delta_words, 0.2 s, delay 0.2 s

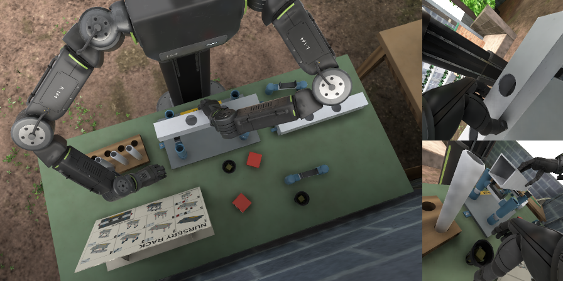R -228 1129 151, 0 100 0, 81 0 59, 72, tips 13 -3 104, 18 82 105, 3 82 105, -11 82 102, -24 82 89. L -6 1020 347, -25 96 -8, 24 -2 -97, 50, tips 14 -10 105, 17 -73 105, 4 -73 105, -10 -72 102, -23 -71 92. Base. Camera 1215, 0 97 25, 100 0 0

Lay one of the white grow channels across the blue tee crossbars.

R right 0 tipaway 0 open 1t500499500i500500500m500500500r500500500l500500500 L left 1 down 11 away 1 tipaway 1 close 15t500467491i501519498m500510499r500505500 B500500500
